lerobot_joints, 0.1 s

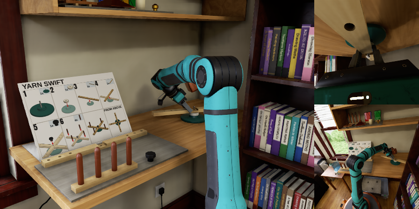R joints 26 8 99 -44 77 101, 598 -428 58, -29 -61 -73, 91 -42 0, 32. Camera -299 657 481, 69 -67 -28, -69 -72 2
{"j1.pos": 25.8, "j2.pos": 7.9, "j3.pos": 98.6, "j4.pos": -44.1, "j5.pos": 77.4, "j6.pos": 100.9, "grip.pos": 29}

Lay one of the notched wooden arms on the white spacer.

{"j1.pos": 25.9, "j2.pos": 7.9, "j3.pos": 98.5, "j4.pos": -43.6, "j5.pos": 77.3, "j6.pos": 100.7, "grip.pos": 48}
